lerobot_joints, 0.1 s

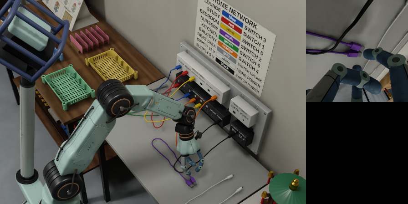R joints 6 20 101 -29 52 112, 455 -150 59, -7 -40 -91, -14 -90 41, 31, tips 0 28 102, 19 10 146, -18 11 147. Torso joints 114. Base. Camera -269 -919 1465, 40 59 -70, 83 -56 1
{"j1.pos": 5.9, "j2.pos": 19.6, "j3.pos": 101.4, "j4.pos": -29.2, "j5.pos": 52.4, "j6.pos": 112.4, "grip.pos": 22, "thumb_x.pos": 0.0, "thumb_y.pos": 28.5, "thumb_z.pos": 102.0, "index_x.pos": 18.6, "index_y.pos": 10.4, "index_z.pos": 146.4, "middle_x.pos": -18.5, "middle_y.pos": 10.6, "middle_z.pos": 146.6, "t1.pos": 114.0, "forward.pos": 0.0, "left.pos": 0.0, "turn_left.pos": 0.0}

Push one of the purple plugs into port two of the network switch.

{"j1.pos": 5.3, "j2.pos": 20.7, "j3.pos": 101.5, "j4.pos": -29.7, "j5.pos": 51.6, "j6.pos": 113.8, "grip.pos": 22, "thumb_x.pos": 0.0, "thumb_y.pos": 28.5, "thumb_z.pos": 101.9, "index_x.pos": 18.5, "index_y.pos": 10.4, "index_z.pos": 146.4, "middle_x.pos": -18.8, "middle_y.pos": 10.5, "middle_z.pos": 146.5, "t1.pos": 114.0, "forward.pos": 0.2, "left.pos": 0.0, "turn_left.pos": 0.0}
